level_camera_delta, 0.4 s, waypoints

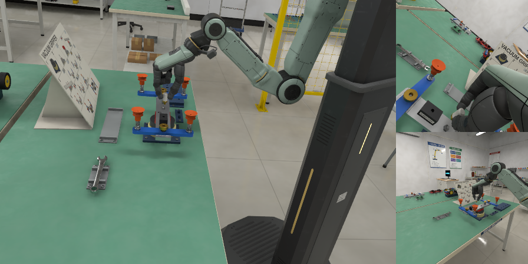R -54 458 1061, -4 100 0, -99 -4 -14, 1, tips 20 42 148, 21 71 150, 8 53 77, -14 51 68. Base. Camera 1432, 6 48 87, 99 -11 0

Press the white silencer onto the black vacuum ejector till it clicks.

R501515458499492500499t501508498i502492498m500500500r500500500 B500500499
